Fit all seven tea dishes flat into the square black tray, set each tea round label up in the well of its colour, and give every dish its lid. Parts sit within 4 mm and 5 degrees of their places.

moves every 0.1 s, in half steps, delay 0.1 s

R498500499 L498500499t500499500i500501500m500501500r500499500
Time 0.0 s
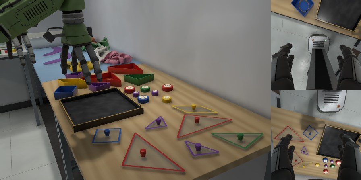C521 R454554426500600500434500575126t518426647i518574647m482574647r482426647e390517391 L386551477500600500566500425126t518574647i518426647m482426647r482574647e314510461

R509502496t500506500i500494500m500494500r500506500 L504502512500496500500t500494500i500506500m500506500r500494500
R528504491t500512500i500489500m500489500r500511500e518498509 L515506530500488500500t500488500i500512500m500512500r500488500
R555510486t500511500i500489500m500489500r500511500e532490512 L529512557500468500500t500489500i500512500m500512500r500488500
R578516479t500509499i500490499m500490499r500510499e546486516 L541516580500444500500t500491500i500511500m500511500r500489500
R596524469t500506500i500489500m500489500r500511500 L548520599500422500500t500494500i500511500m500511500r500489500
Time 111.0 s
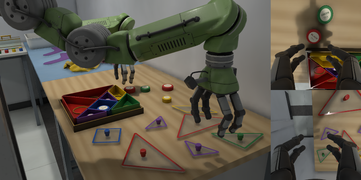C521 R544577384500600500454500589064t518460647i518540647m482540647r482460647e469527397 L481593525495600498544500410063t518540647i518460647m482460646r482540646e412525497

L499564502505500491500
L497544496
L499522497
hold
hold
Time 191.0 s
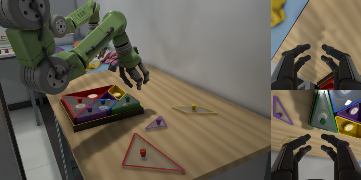C521 R499581475525594523428502570028t518478647i518522647m482522647r482478646e438545398 L440577586500600500592500460030t518523646i518477646m482477647r482523647e408527516

R638498503481492515500
R635496495484492514500
R635496486484494514500
R633502481484494514500
R627512480486494513500
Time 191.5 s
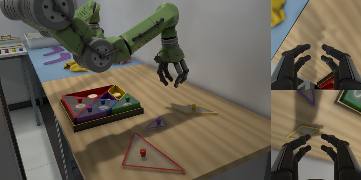C521 R535581475510599509424501565028t518478647i518522647m482522647r482478646e465538422 L440577586500600500592500460030t518523646i518477646m482477647r482523647e408527516

R597546482487494511500
R560578488489494508500
R525590495493496505500
R505580498497498501500
R496560500
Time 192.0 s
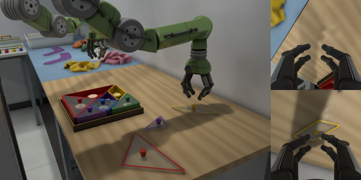C521 R554596471499600500421499561028t518478647i518522647m482522647r482478646e487527431 L440577586500600500592500460030t518523646i518477646m482477647r482523647e407527516

R494542499
R496522500501500498500
hold
hold
hold
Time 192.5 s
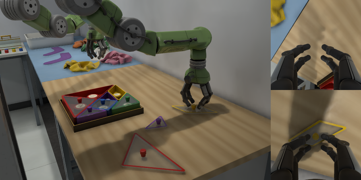C521 R553604471500600500420500561028t518478647i518522647m482522647r482478646e488526432 L440577586500600500592500460030t518523646i518477646m482477647r482523647e407527516

R498502499t500504500i500496500m500497500r500502500
Rt500506500i500494500m500495500r500505500
R499502497t500506500i500494500
Rt500506500i500494500m500495500r500505500
Rt500506500i500494500m500495500r500505500
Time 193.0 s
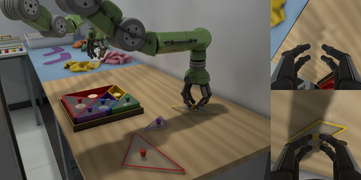C521 R553604472500600500420500561017t518484647i518517647m482518647r482482646e488526432 L440577586500600500592500460030t518523646i518477646m482477647r482523647e407527516

Rt500501499i500499499m500495500r500505500
Rt500500499i500499499m500495500r500505500
Rt500503499i500496499m500499500r500501500
Rt500510497i500487496m500492496r500508496
R498496499t500516494i500478491m500483492r500516492
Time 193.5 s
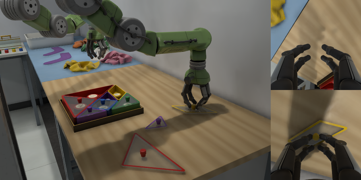C521 R553605472500600500420500561015t518485647i518516647m482512646r482488646e488526432 L440577586500600500592500460030t518523646i518477646m482477647r482523647e407527516

R496482498t500520491i500472487m500479489r500521489
R499464497t500519491r500516492
R499442497
R499428497
R498422499
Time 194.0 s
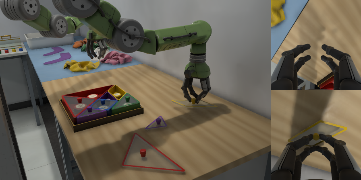C521 R553596471500600501420500561012t518487647i518515647m482505643r482494643e487527431 L440577586500600500592500460030t518523646i518477646m482477647r482523647e407527516

R498426499
R499440497
R501456498
R499478497
hold
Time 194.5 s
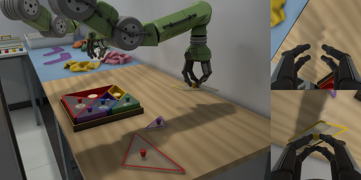C521 R553581472500600501420500561012t518487647i518515647m482505643r482494643e487526431 L440577586500600500592500460030t518523646i518477646m482477647r482523647e407527516

R496498498
hold
hold
B493504500
B479509500
B464516500
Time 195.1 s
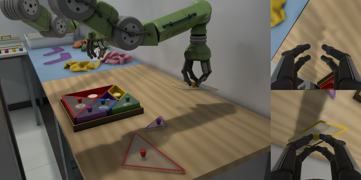C521 R552582472500600500420499561012t518487647i518515647m482505643r482494643e486525431 L439578586499600500592500460030t518523646i518477646m482477647r482523647e407527516

B453520500
B448523499
B447523499
B451521500
B461517500
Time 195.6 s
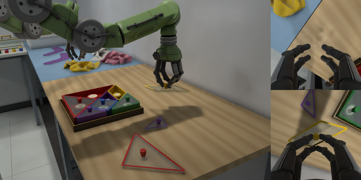C521 R523580469501600500421500561012t518487647i518515647m482505643r482494643e461526429 L410577583501600500592499460030t518523646i518477646m482477647r482523647e382527514

B476511500
B491505500
hold
hold
hold
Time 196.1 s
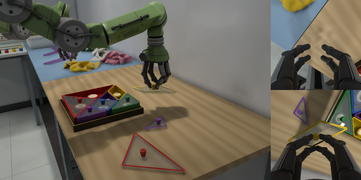C521 R515581469500600500420500561012t518487647i518515647m482505643r482494643e449525429 L402577583500600500592500460030t518523646i518477646m482477647r482523647e369527514

hold
hold
hold
hold
hold
